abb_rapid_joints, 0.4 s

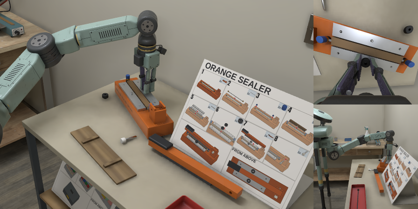R joints -25 110 82 68 73 104 -40, 807 -120 929, -1 0 -100, 12 99 0, 22. Torso joints 531. Base. Camera -86 -970 1630, 63 56 -53, 68 -73 3
MoveAbsJ [-24.9,110.1,82.5,68.2,73.3,104.1,-39.6], vmax, fine, tool0;
g_MoveTo 22.1;
Set_torso [530.9];
Set_base [0.0,0.0,0.0];

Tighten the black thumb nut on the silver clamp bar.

MoveAbsJ [-24.7,107.9,79.2,68.4,76.4,105.9,10.6], vmax, fine, tool0;
g_MoveTo 16.3;
